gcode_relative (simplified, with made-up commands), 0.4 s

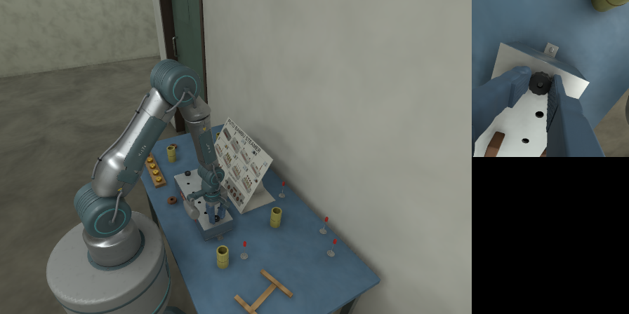R 396 70 89, 0 0 -100, -99 -14 0, 27. Base. Camera 87 -681 1009, 39 70 -60, 88 -47 1

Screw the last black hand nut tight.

G91 G1 X3.5 Y10.8 Z-0.2 A0.2 B0.0 C-46.8 S0.0
